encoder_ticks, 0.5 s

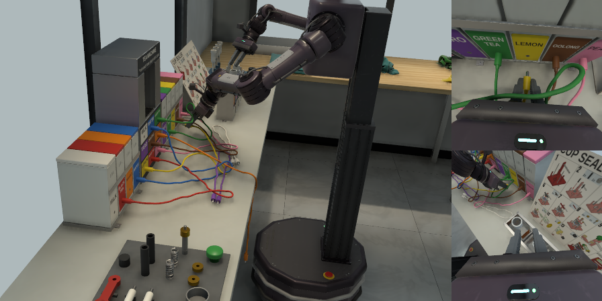R joints -20 64 26 119 -70 3 56, 442 -300 1014, 43 51 -74, 77 -64 0, 24. L joints 52 25 -79 84 -39 -55 112, 574 37 832, 56 -2 -83, -4 -100 0, 14. Torso joints 785. Base. Camera 185 1865 1620, 11 -89 -44, -99 -15 5
1819,2772,2348,3402,1253,2085,2681,24,2636,2327,1144,3004,1599,1424,3324,14,785,0,0,2048

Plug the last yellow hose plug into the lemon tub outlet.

1818,2771,2347,3402,1253,2085,2680,24,2643,2308,1132,2966,1615,1428,3338,0,785,0,0,2048
